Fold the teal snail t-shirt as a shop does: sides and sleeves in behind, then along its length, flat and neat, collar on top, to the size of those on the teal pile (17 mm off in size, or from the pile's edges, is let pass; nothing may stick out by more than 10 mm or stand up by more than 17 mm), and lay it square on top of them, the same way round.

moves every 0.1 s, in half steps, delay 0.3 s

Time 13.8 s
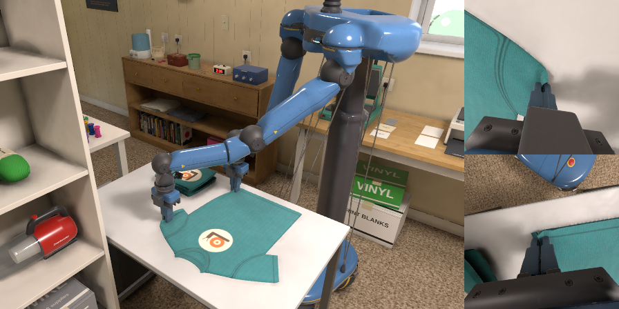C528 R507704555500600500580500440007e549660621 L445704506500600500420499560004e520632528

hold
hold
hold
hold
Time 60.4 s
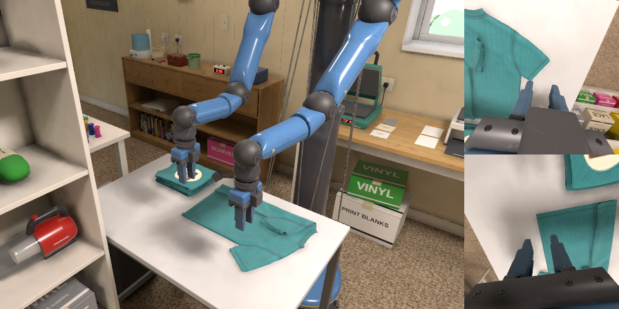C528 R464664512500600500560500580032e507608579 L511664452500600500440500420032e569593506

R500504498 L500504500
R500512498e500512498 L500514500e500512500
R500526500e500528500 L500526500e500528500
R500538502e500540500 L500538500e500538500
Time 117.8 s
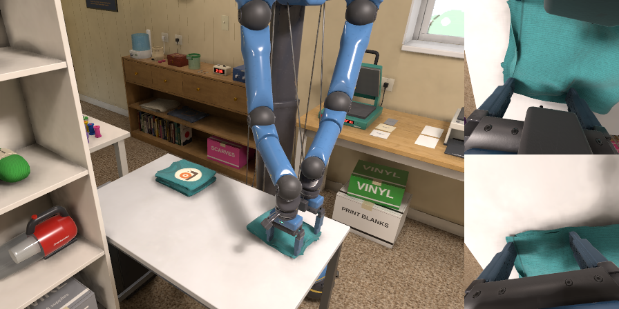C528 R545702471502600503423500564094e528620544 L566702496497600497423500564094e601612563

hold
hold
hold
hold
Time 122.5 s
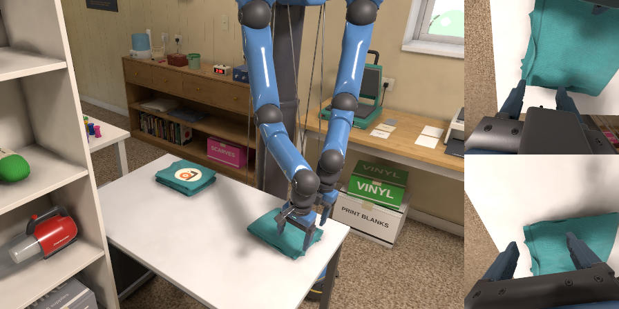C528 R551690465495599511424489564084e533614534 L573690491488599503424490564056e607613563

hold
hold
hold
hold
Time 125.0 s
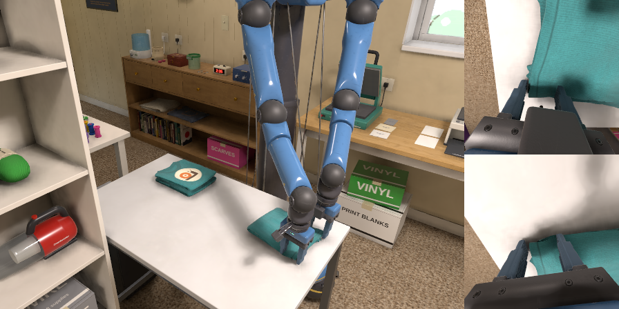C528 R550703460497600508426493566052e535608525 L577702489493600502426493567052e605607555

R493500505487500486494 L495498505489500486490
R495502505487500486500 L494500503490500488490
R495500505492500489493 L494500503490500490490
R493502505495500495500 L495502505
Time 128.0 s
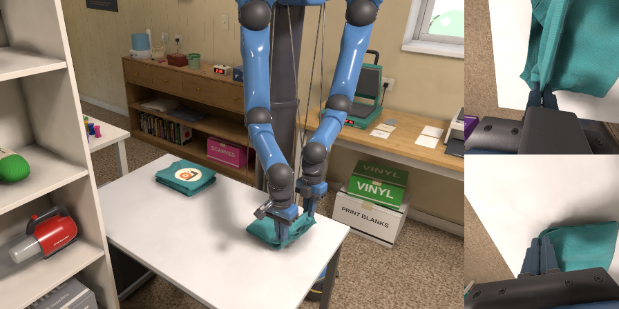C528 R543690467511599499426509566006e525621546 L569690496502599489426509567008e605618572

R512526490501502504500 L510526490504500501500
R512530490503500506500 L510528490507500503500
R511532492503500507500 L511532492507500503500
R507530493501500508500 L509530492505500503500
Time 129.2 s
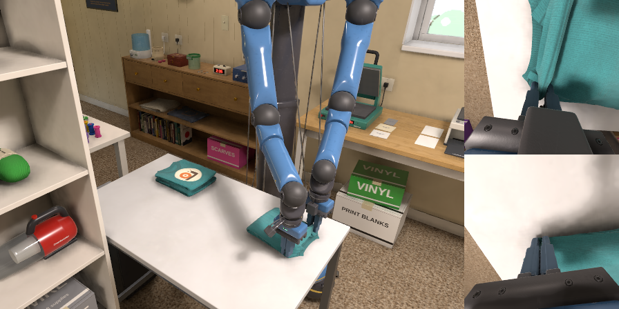C528 R547702463501600504426498567010e531614533 L574702492496600498426498567021e604611560

R509502494 L509500492
R507500495500500502508 L509500492502500500508
R507500493500500500500 L507500495
R507502495500500498500 L505500495
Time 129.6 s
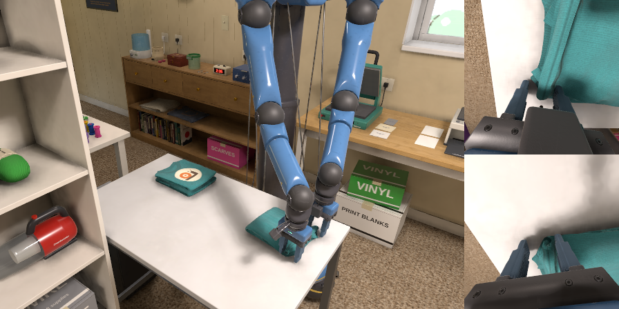C528 R549703461497600507426493567046e533610527 L576702490492600501426494567046e605609557

L504500497498500498500
hold
L500502502500500500500
L500500500
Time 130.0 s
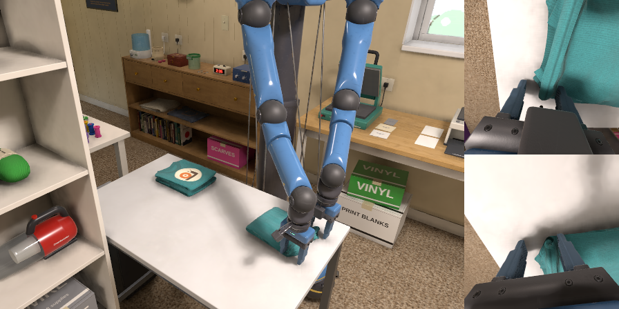C528 R551703460497600508426493567054e535607524 L577702489493600502426493567054e605607555

hold
hold
R498490502495500495494 L496490501497500496494
R495480507493500493483 L493480503495500493484
R492484514495500493500 L489484506495500493500
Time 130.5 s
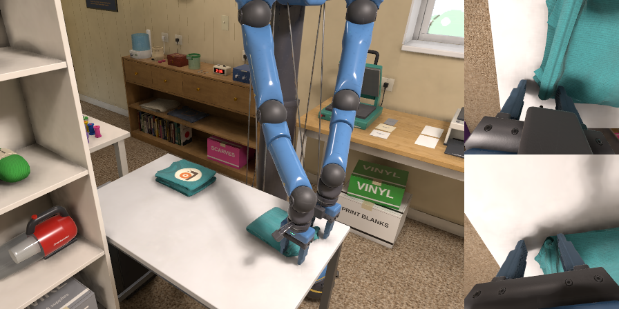C528 R551703460498600507426493567054e535607524 L577702489493600501426494567054e605607555

R490492512495500495474 L489492508495500495474
R489498508 L489498508
R493502505500500500480 L491502508500500500483
R494502503 L494502503500500500500
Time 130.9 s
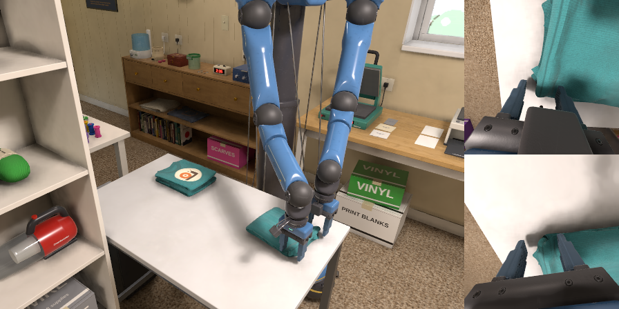C528 R550700461502600504426499567054e532613532 L576700489497600499426499567050e605610559

R496502503500500500490 L498502502500500500491
R498500502 L498500502
R498498502500500500495 L498498502500500500495
R498498502500500500495 L498498502500500500495
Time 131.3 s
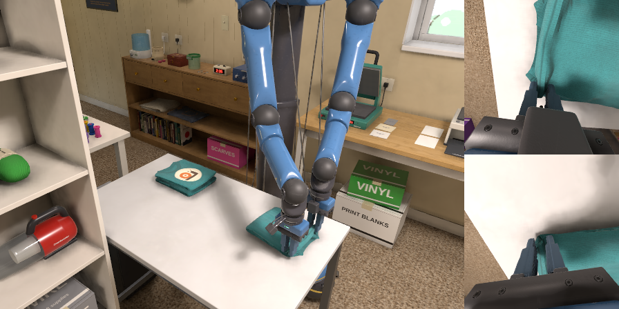C528 R548700462502600503426500567019e531615535 L574700491498600497426500567019e604611561

R498500502 L498500502
hold
hold
hold
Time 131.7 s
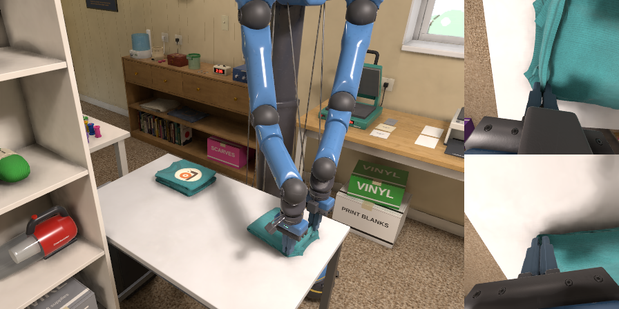C528 R548700463502600503426500567005e530616536 L574700491498600497426500567007e604611561

R500496500 L498498502
R496486503 L496486503498500498500
R493474505497500496500 L493474505497500496500
R490464510495500495500 L490462510497500494500
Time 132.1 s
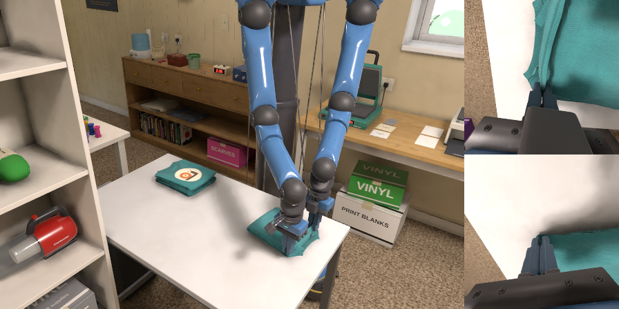C528 R547700463503600503426500567005e530616536 L574700491498600497426500567007e604611561

R488460512495500495500 L488458510495500495500
R491474508497500496500 L493474507
R496492503
hold
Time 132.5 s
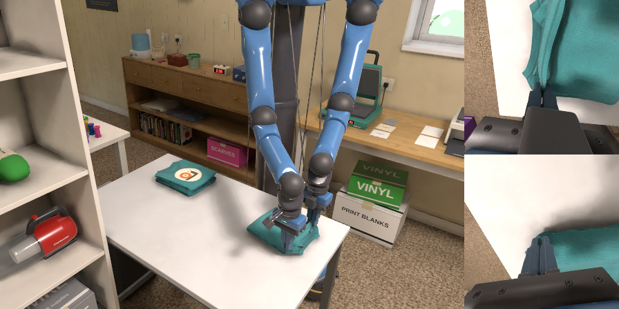C528 R546695464505600500426503567005e529618541 L572694492500600496426503567007e604614565

R502500498
L500500500
hold
hold
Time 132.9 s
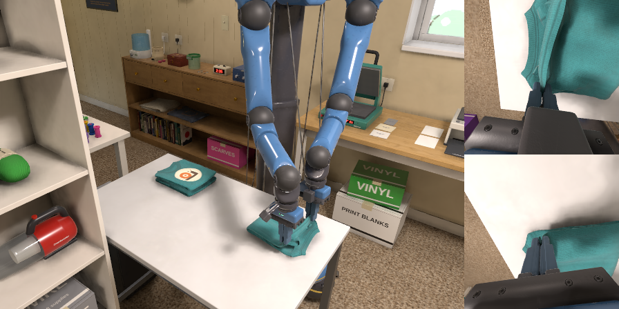C528 R545691465506600499426505567005e527620543 L571691493501600494426505567007e604615567

R500498502
hold
hold
hold
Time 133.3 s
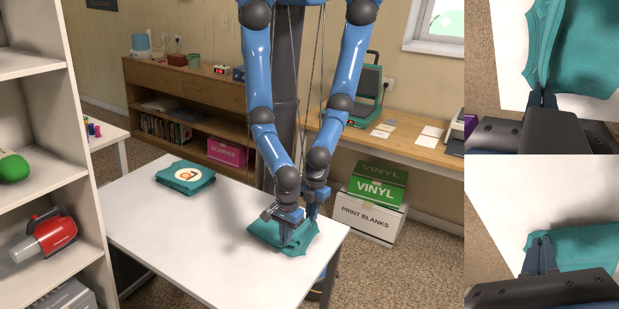C528 R545691465506600499426505567005e528620543 L571691493501600494426505567007e604615567

L503514495508500509500
R500498500 L506528491518500519500
L508532488521500525500
L508532490521500525500
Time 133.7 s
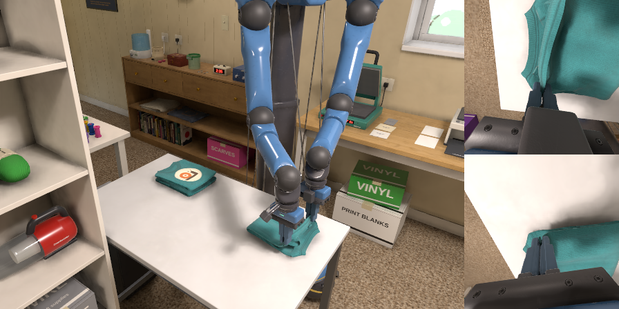C528 R545691465506600499426505567005e528620543 L571692493500600495426504567007e604615567

L507526493518500521500
L503518495513500514500
L502508500507500507500
L501502504503500504500
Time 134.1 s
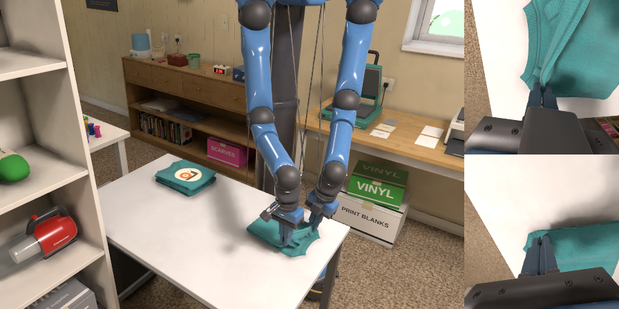C528 R545691465506600499426505567005e528620543 L573699491483598511427480565007e606607555

Le499492492
hold
hold
hold
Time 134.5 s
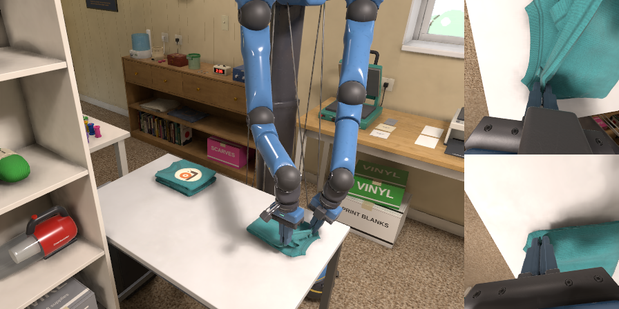C528 R545691465506600499426505567005e528620543 L573701491478596515428473565007e605596543

L500500502e502516512
Le507534525
Re500512502 Le508546529
Re498518502 Le508548529
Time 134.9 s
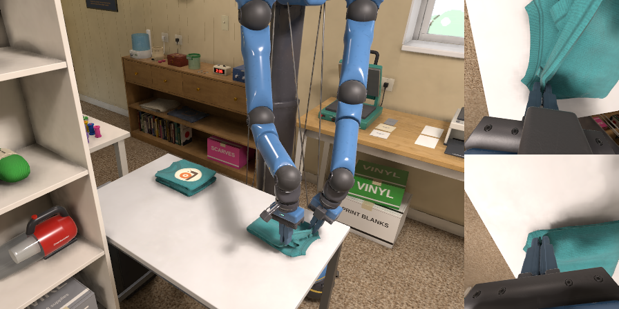C528 R545691465506600499426505567005e528620543 L573700490478596515428473564007e605595542

Re498522502 Le507548525
R500498500e500522502 Le506544521
Re500522502 Le505538517
Re500518500 Le502530512
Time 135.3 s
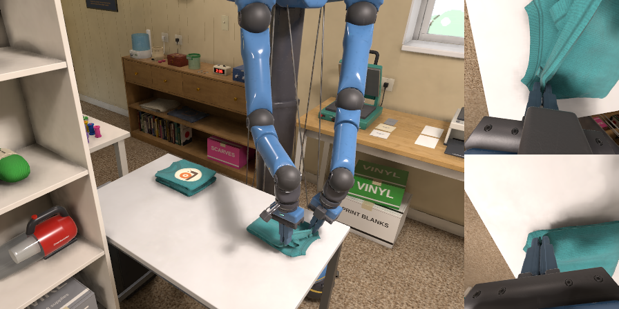C528 R545691465506600499426505567005e527622543 L573700491478596515428473564007e606604548

Le501520508
R500500500
hold
hold
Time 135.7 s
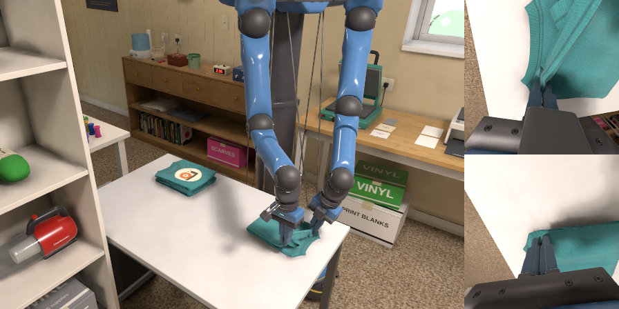C528 R545691465506600499426505567005e527627544 L573700491478596515428473564007e608612552

hold
L502506500505500503500
L502510502507500507500
L502510502507500505500
L502510502505500503508e500484480
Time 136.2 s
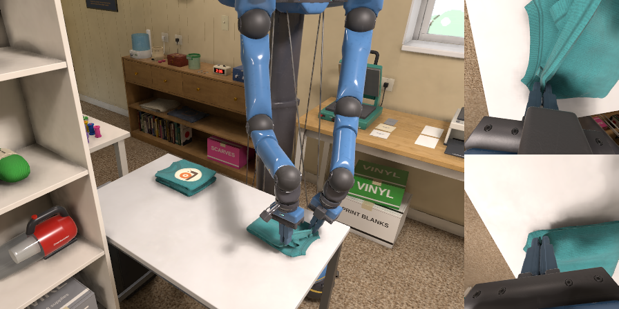C528 R545691465506600499426505567005e527627544 L573700491478596515428473564007e608613553

L504512501
L508512499502500500517
R500500500 L510510498497500493500
L510510498490500488512
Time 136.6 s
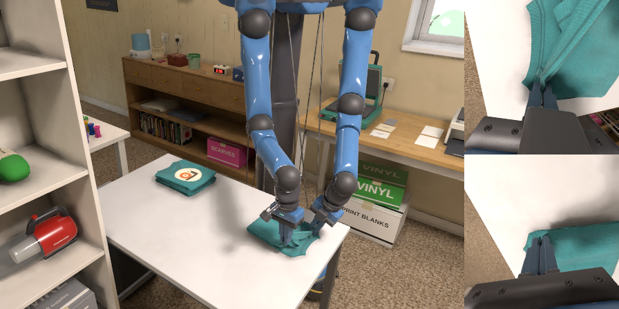C528 R545691465506600499426505567005e527627544 L574702490474595519430468563007e608608547

L510510500489500486500
L512510498492500487510
L511508496492500489500
L509508496492500491508
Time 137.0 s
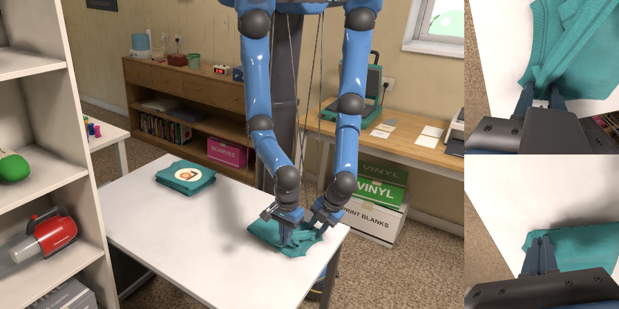C528 R545691465506600499426505567005e527628544 L575702489477596515429473564032e607610548

L509506496495500493500
L509506496497500493500
hold
hold
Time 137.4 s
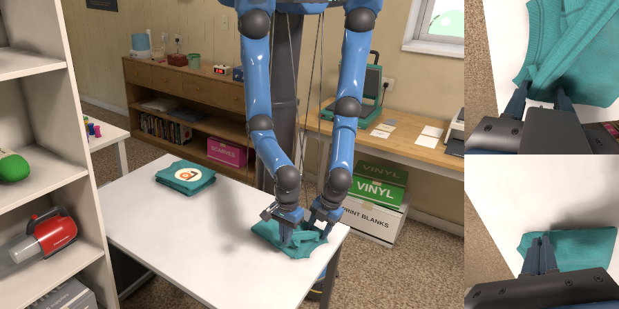C528 R545691465506600499426505567005e527628544 L577702488485599508427483566049e607614553

L502504502
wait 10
L504494499492502491500
L506486499487506484493
L502486498488510488500
